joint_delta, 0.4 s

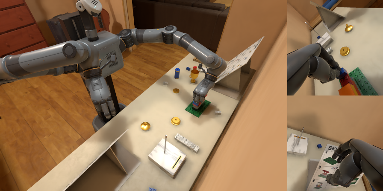R joints 116 91 -87 111 -94 86 -113, 512 -225 1066, 1 0 -100, 91 -40 1, 44, tips 17 17 123, 26 77 124, 6 77 125, -13 40 66. L joints 86 56 -84 58 140 -74 -78, 664 231 866, 1 -4 -100, -3 100 -4, 0, tips 17 -42 122, 24 -50 125, 6 -46 122, -13 -40 62. Torso joints 518. Base. Camera 903 -375 1512, -54 46 -70, 69 72 -6

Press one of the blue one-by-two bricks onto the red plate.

Rt500500500i500500500m500500500r500501499 L538515495508510477523521t500518501i501483501m500480502r500500504 B500500500
